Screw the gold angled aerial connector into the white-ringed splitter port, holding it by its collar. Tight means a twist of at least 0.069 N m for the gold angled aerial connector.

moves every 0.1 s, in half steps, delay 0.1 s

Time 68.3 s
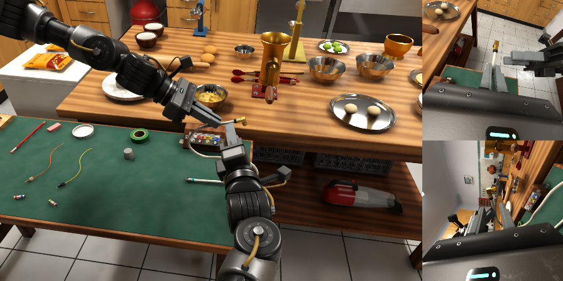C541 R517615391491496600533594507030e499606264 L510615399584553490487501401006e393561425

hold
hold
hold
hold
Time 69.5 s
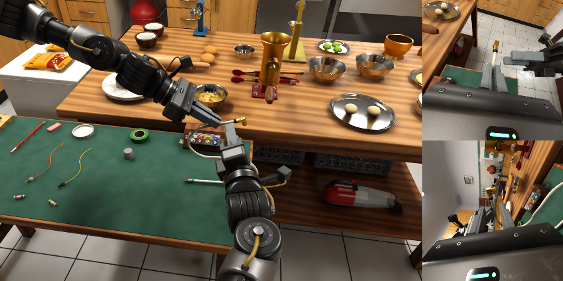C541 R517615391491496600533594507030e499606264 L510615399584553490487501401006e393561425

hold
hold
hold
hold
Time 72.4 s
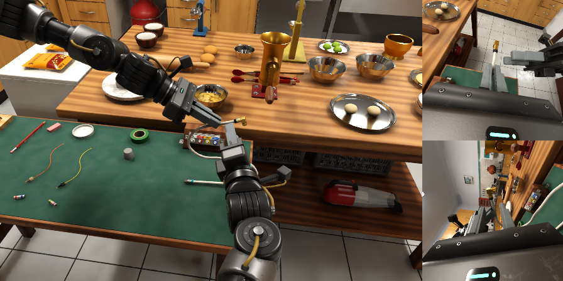C541 R517615391491496600533594507030e499606264 L510615399584553490487501401006e393561425

hold
hold
hold
hold
hold
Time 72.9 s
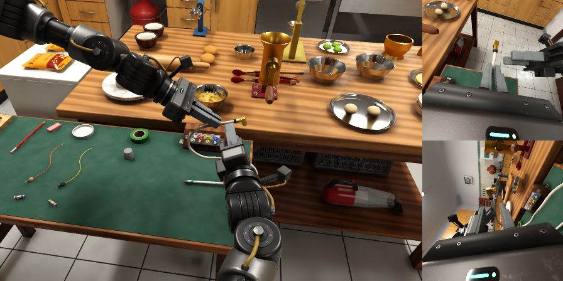C541 R517615391491496600533594507030e499606264 L510615399584553490487501401006e393561425

hold
hold
hold
hold
hold
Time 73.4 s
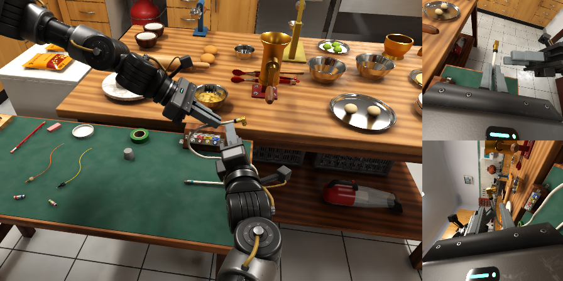C541 R517615391491496600533594507030e499606264 L510615399584553490487501401006e393561425

hold
hold
hold
hold
hold
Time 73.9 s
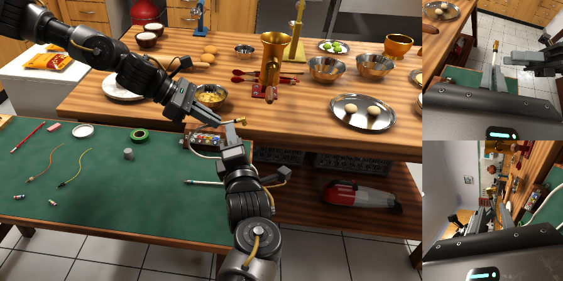C541 R517615391491496600533594507030e499606264 L510615399584553490487501401006e393561425

hold
hold
hold
hold
hold
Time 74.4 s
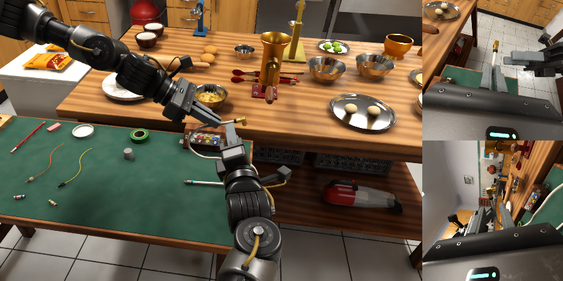C541 R517615391491496600533594507030e499606264 L510615399584553490487501401006e393561425

hold
hold
hold
hold
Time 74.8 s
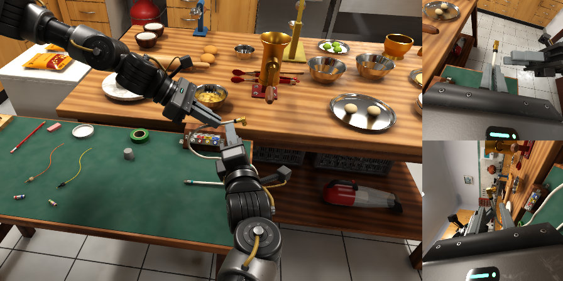C541 R517615391491496600533594507030e499606264 L510615399584553490487501401006e393561425

hold
hold
hold
hold
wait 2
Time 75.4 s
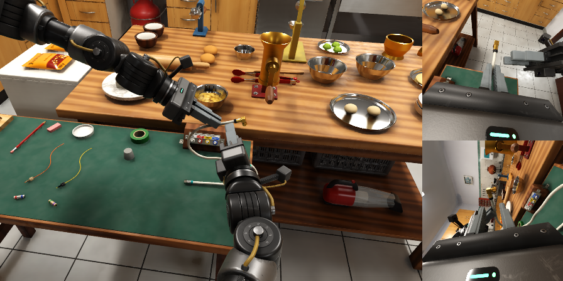C541 R517615391491496600533594507030e499606264 L510615399584553490487501401006e393561425

hold
hold
hold
hold
hold
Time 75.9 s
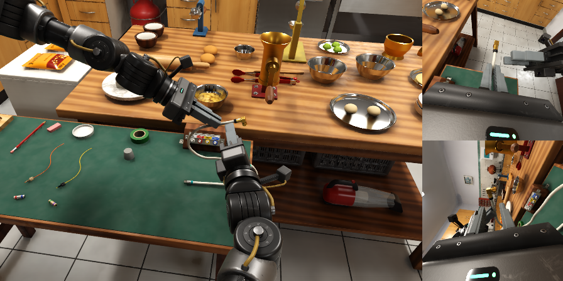C541 R517615391491496600533594507030e499606264 L510615399584553490487501401006e393561425

hold
hold
hold
hold
hold
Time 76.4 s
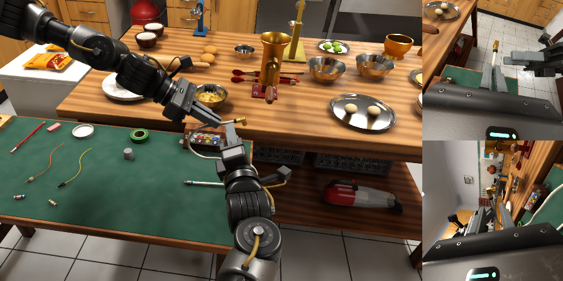C541 R517615391491496600533594507030e499606264 L510615399584553490487501401006e393561425

hold
hold
hold
hold
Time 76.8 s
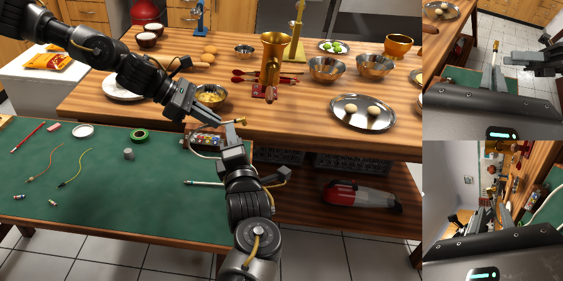C541 R517615391491496600533594507030e499606264 L510615399584553490487501401006e393561425

hold
hold
hold
hold
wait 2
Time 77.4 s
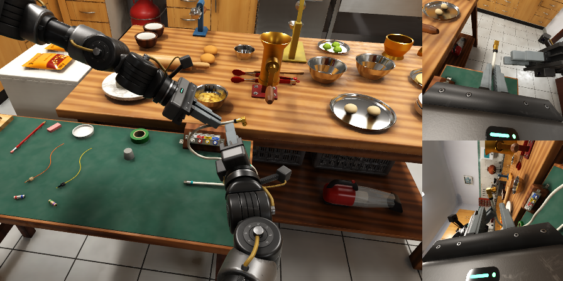C541 R517615391491496600533594507030e499606264 L510615399584553490487501401006e393561425

hold
hold
hold
hold
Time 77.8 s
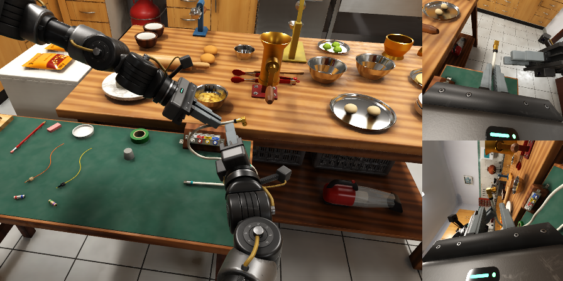C541 R517615391491496600533594507030e499606264 L510615399584553490487501401006e393561425

hold
hold
hold
hold
hold
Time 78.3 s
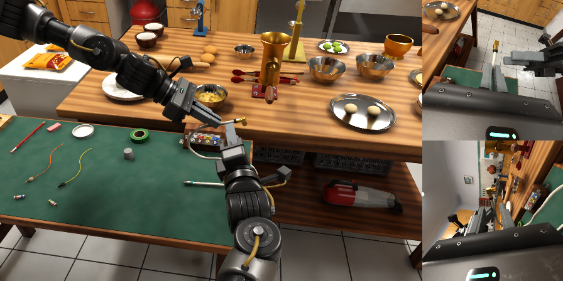C541 R517615391491496600533594507030e499606264 L510615399584553490487501401006e393561425

hold
hold
hold
hold
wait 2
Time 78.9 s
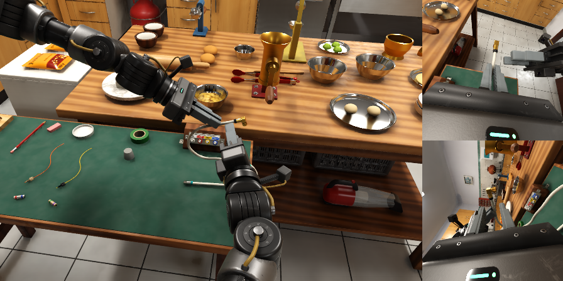C541 R517615391491496600533594507030e499606264 L510615399584553490487501401006e393561425

hold
hold
hold
hold
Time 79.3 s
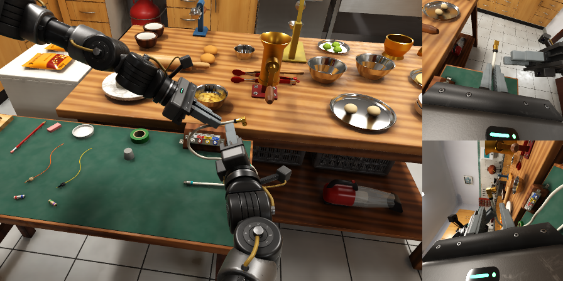C541 R517615391491496600533594507030e499606264 L510615399584553490487501401006e393561425

hold
hold
hold
hold
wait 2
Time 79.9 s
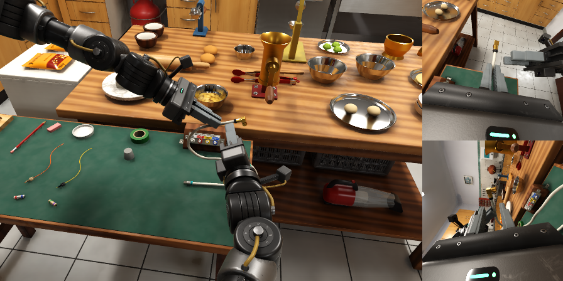C541 R517615391491496600533594507030e499606264 L510615399584553490487501401006e393561425

hold
hold
hold
hold
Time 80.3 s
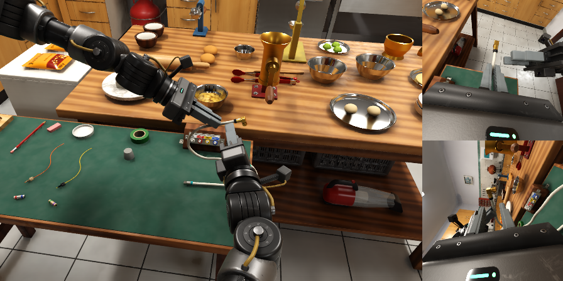C541 R517615391491496600533594507030e499606264 L510615399584553490487501401006e393561425

hold
hold
hold
hold
hold
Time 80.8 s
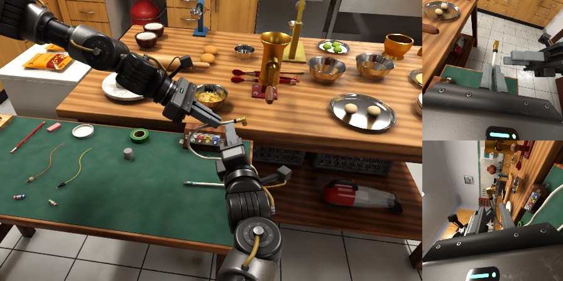C541 R517615391491496600533594507030e499606264 L510615399584553490487501401006e393561425

hold
hold
hold
hold
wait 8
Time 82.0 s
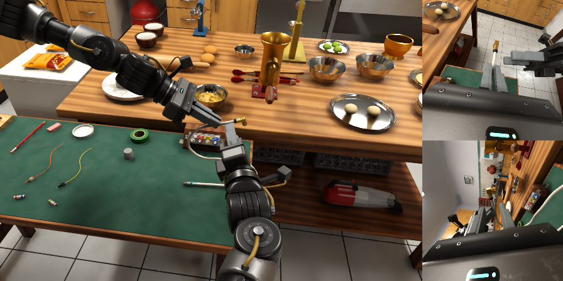C541 R517615391491496600533594507030e499606264 L510615399584553490487501401006e393561425

hold
hold
hold
hold
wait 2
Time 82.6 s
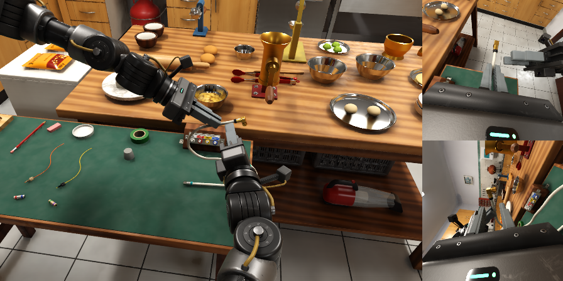C541 R517615391491496600533594507030e499606264 L510615399584553490487501401006e393561425

hold
hold
hold
hold
hold
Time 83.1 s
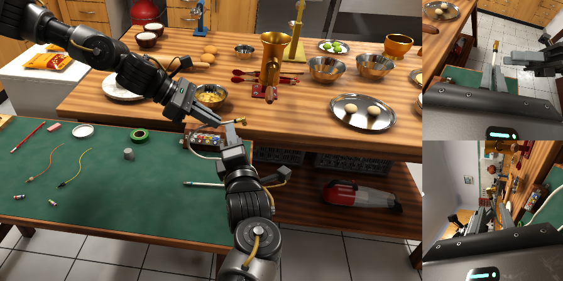C541 R517615391491496600533594507030e499606264 L510615399584553490487501401006e393561425

hold
hold
hold
hold
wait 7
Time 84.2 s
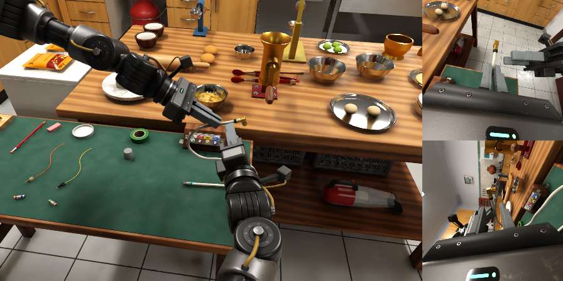C541 R517615391491496600533594507030e499606264 L510615399584553490487501401006e393561425

hold
hold
hold
hold
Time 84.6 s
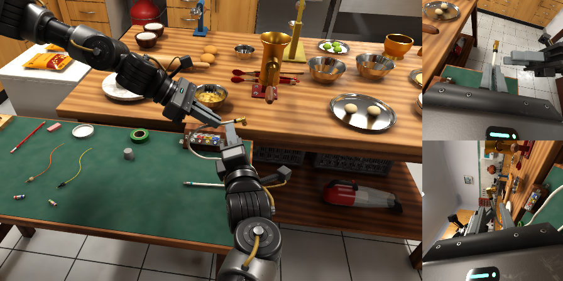C541 R517615391491496600533594507030e499606264 L510615399584553490487501401006e393561425

hold
hold
hold
hold
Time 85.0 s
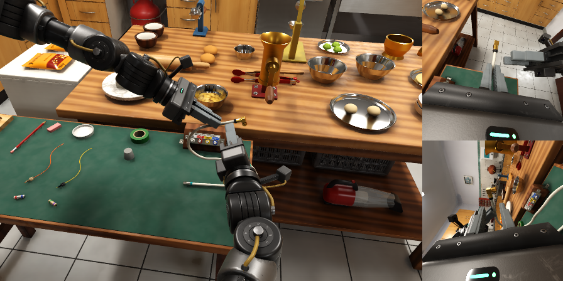C541 R517615391491496600533594507030e499606264 L510615399584553490487501401006e393561425

hold
hold
hold
hold
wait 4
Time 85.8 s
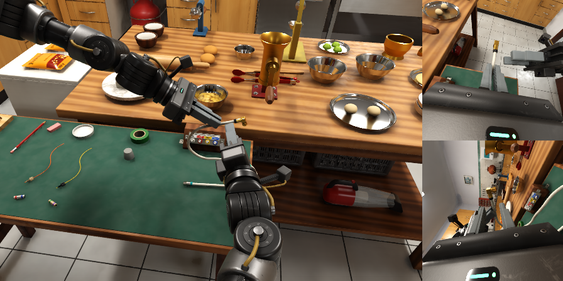C541 R517615391491496600533594507030e499606264 L510615399584553490487501401006e393561425

hold
hold
hold
hold
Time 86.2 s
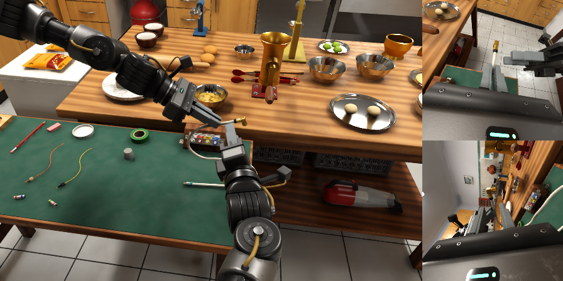C541 R517615391491496600533594507030e499606264 L510615399584553490487501401006e393561425

hold
hold
hold
hold
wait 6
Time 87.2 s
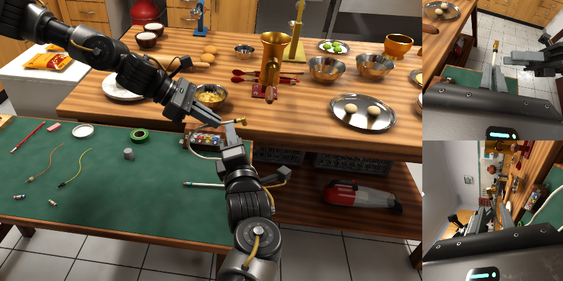C541 R517615391491496600533594507030e499606264 L510615399584553490487501401006e393561425

hold
hold
hold
hold
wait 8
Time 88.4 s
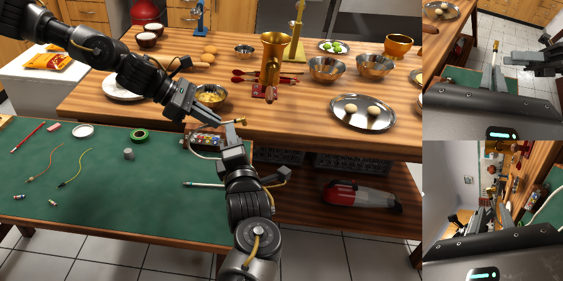C541 R517615391491496600533594507030e499606264 L510615399584553490487501401006e393561425

hold
hold
hold
hold
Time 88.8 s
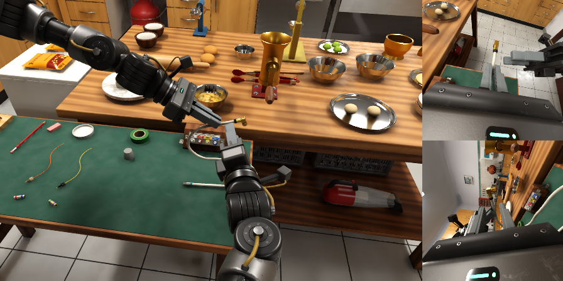C541 R517615391491496600533594507030e499606264 L510615399584553490487501401006e393561425

hold
hold
hold
hold
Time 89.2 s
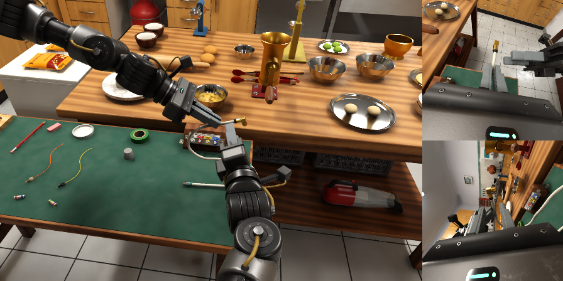C541 R517615391491496600533594507030e499606264 L510615399584553490487501401006e393561425

hold
hold
hold
hold
hold
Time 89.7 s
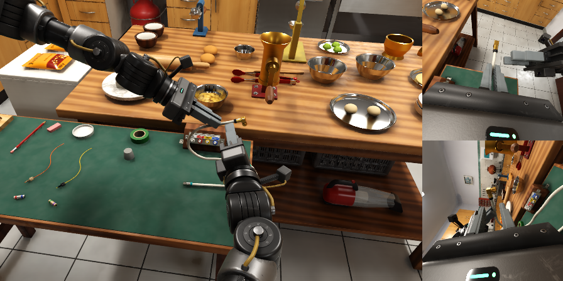C541 R517615391491496600533594507030e499606264 L510615399584553490487501401006e393561425

hold
hold
hold
hold
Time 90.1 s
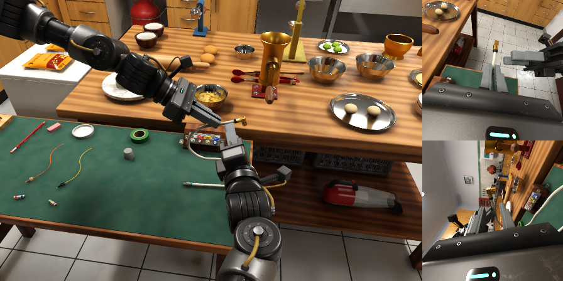C541 R517615391491496600533594507030e499606264 L510615399584553490487501401006e393561425

hold
hold
hold
hold
hold
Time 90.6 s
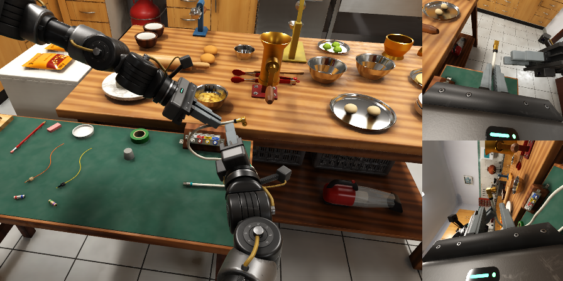C541 R517615391491496600533594507030e499606264 L510615399584553490487501401006e393561425

hold
hold
hold
hold
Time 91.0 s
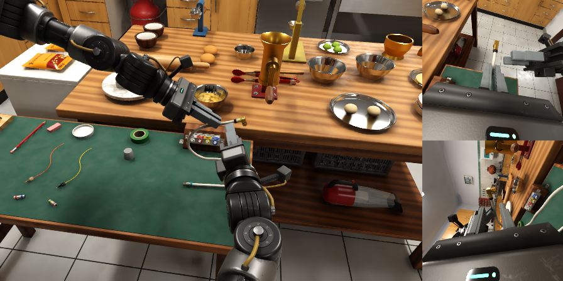C541 R517615391491496600533594507030e499606264 L510615399584553490487501401006e393561425

hold
hold
hold
hold
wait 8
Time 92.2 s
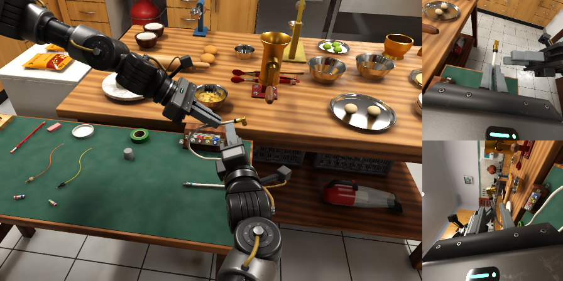C541 R517615391491496600533594507030e499606264 L510615399584553490487501401006e393561425

hold
hold
hold
hold
hold
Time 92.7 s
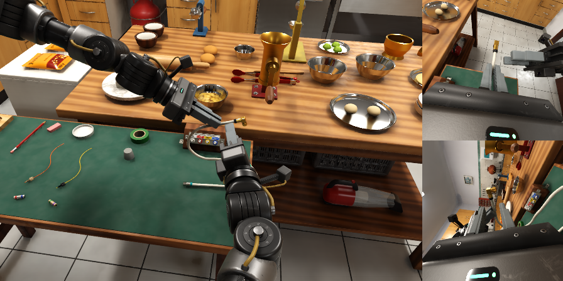C541 R517615391491496600533594507030e499606264 L510615399584553490487501401006e393561425

hold
hold
hold
hold
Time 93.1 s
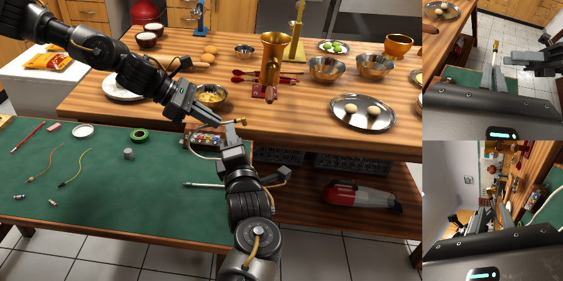C541 R517615391491496600533594507030e499606264 L510615399584553490487501401006e393561425

hold
hold
hold
hold
